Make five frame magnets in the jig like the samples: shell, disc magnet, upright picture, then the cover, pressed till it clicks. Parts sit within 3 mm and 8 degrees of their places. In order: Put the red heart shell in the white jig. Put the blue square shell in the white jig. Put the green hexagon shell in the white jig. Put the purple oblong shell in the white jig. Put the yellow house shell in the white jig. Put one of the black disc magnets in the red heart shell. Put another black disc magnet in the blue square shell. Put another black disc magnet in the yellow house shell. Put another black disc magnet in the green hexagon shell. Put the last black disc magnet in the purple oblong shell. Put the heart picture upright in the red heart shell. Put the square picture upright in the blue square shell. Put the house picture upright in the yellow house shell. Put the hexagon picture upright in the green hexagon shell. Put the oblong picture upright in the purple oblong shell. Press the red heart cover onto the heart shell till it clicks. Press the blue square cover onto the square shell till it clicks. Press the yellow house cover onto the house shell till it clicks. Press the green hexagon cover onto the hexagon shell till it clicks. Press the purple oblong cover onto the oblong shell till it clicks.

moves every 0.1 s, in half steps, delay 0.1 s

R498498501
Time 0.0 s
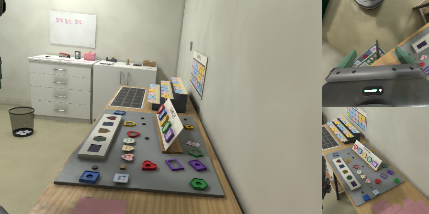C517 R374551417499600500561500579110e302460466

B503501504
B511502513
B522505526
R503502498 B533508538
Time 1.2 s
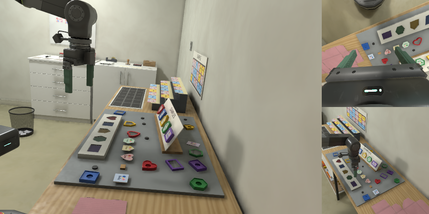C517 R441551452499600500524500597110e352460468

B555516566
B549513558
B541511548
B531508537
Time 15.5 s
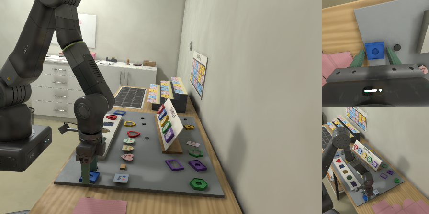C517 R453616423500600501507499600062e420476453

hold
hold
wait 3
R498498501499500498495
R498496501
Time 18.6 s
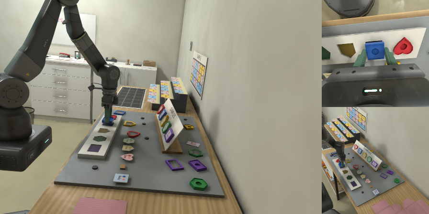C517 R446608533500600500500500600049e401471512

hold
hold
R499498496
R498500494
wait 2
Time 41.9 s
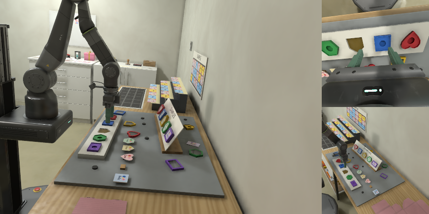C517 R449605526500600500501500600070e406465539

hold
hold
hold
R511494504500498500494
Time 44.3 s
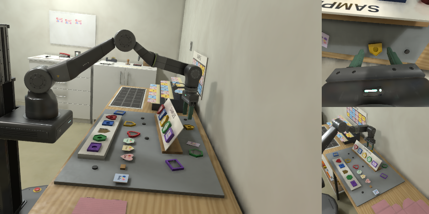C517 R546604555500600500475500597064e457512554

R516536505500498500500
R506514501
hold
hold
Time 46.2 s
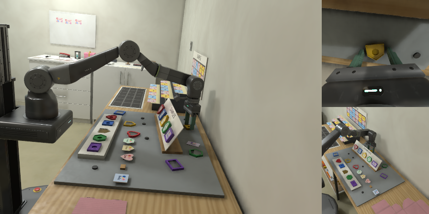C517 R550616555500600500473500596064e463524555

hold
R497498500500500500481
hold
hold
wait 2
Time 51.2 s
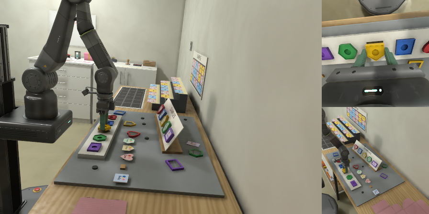C517 R446609511500600500500500600049e411467531

R498512501500500500510
R498506501500500500509
hold
hold
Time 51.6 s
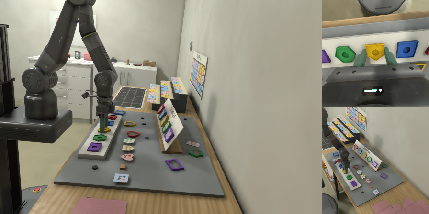C517 R446612511500600500500500600053e414469530

hold
hold
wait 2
R500486500
R504472505500500500475
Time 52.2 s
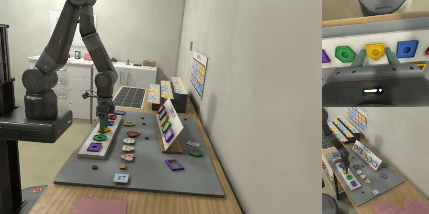C517 R446612511500600500500500600058e414469530

R523468527
R550472552
R572480574
R583486585500502500500
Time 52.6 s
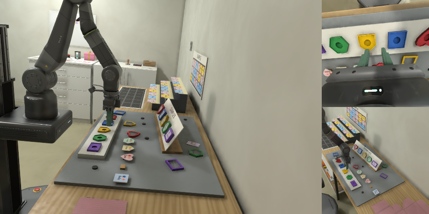C517 R453606518500600500500500600033e410467534

R587494590
R587502590
R587510590
R586516586
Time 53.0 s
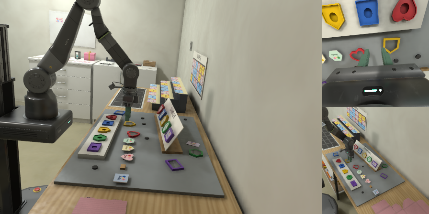C517 R472605537500600499501501600033e417471544

R577520577
R563522565
R541520544
R524516525502502499500
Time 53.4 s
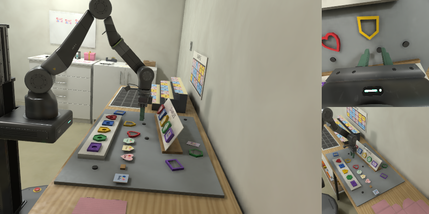C517 R488610553500600499501501600033e428479553

hold
R501502502
hold
hold
hold
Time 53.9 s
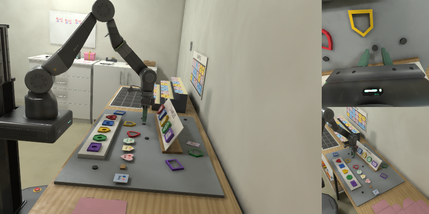C517 R490612555500600500502500600033e431481555

hold
R498496497
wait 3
R497514500
R497528500
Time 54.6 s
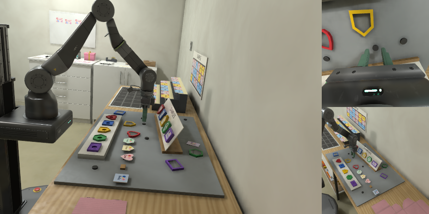C517 R490611555500600500502500600033e431481554

R498526501
R498514501
R497506500
R499502498
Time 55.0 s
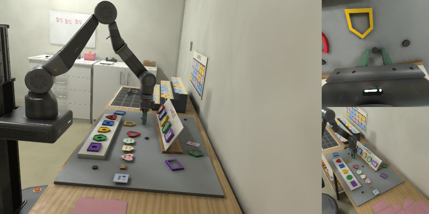C517 R490616555500600500502500600033e433484555

hold
R499498498500500500482
hold
hold
hold
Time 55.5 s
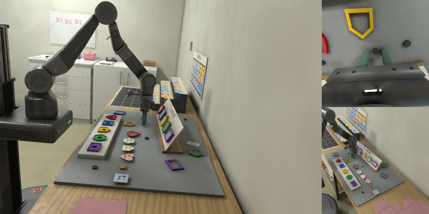C517 R490617555500600500502500600033e434484555

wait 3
R497500500500500500496
hold
hold
R497486500
R490474500
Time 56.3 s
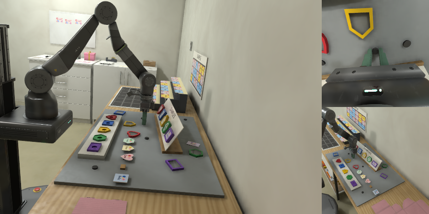C517 R489617555500600500502500600019e434484556

R464466500
R434466500
R410466498
R398470498500498500500
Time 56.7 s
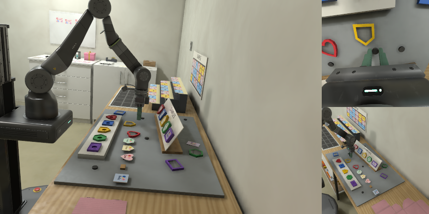C517 R480610555500600500502500600019e426478555

R390478498
R390486498
R399492499
R413498498
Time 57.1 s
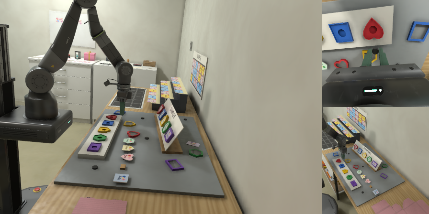C517 R457606555500600500501500600019e411469553

R440504498
R466508498
R486506498
hold
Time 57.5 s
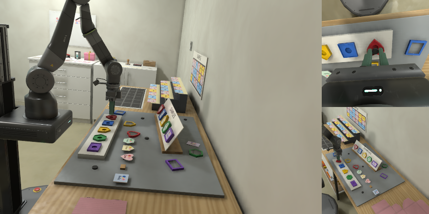C517 R446607554500600500501500600019e404466553

R500500500
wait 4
R500500500
hold
hold
hold
R499508498
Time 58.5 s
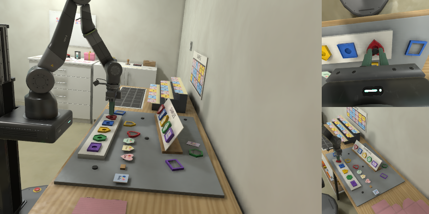C517 R446607555500600500501500600019e404466554

R499516498
R500516500
R497512500500500500510
R497506500500500500505
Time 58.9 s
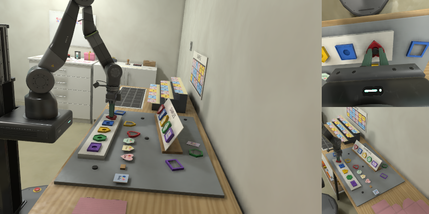C517 R446610555500600500501500600019e407467555

hold
hold
hold
hold
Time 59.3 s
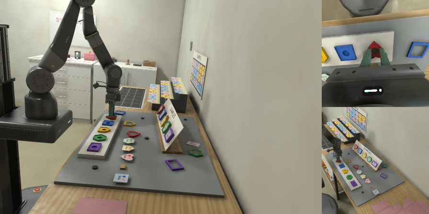C517 R446610555500600500501500600024e408468555

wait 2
R502488499
R508476504500500500510
R533474517
R561482534
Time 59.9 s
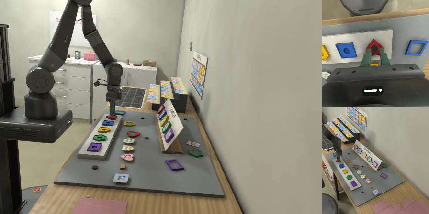C517 R448607555500600500501500600024e406467554

R584492547
R596498553
R601506556
R599512553
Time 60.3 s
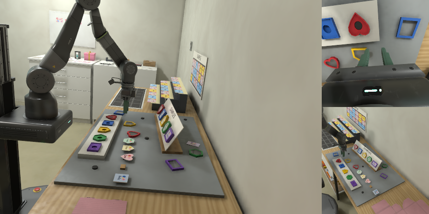C517 R466606565499600500501500600034e412470558

R588516549
R573518540502502499500
R548518526
R525516513
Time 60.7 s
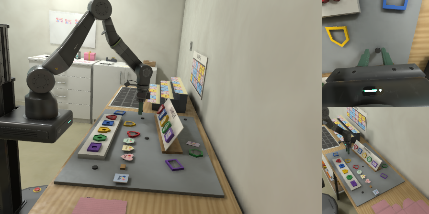C517 R484610575499600500502500600034e425479564

R509508506
hold
hold
hold
hold
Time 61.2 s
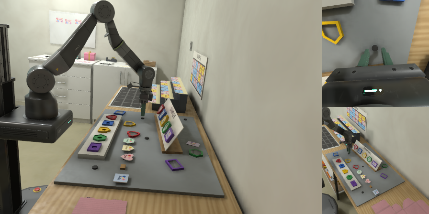C517 R486612577500600500502500600034e428482566

hold
R498496497
hold
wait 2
R499514498
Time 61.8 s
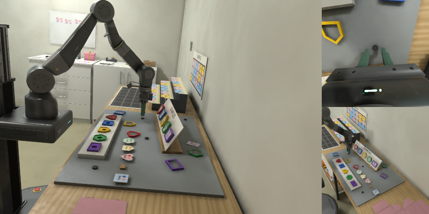C517 R486611576500600500502500600034e427482566

R499526498
R499526498
R499516498
hold
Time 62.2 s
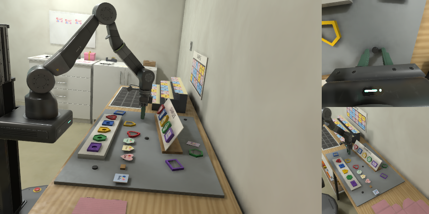C517 R486616576500600500502500600034e430484567

hold
R497500500500500500482
hold
R499498498
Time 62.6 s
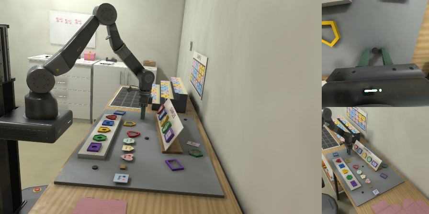C517 R486617576499600500502500600034e430485567

hold
hold
hold
R496486498500500500496
R491474492
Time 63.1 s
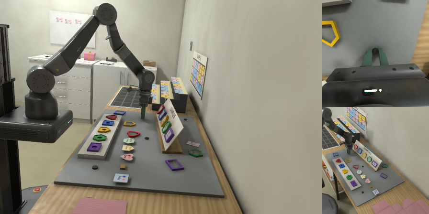C517 R486616576499600500502500600019e430485567

R472466471
R451468446
R434468427
R424470417500498500500
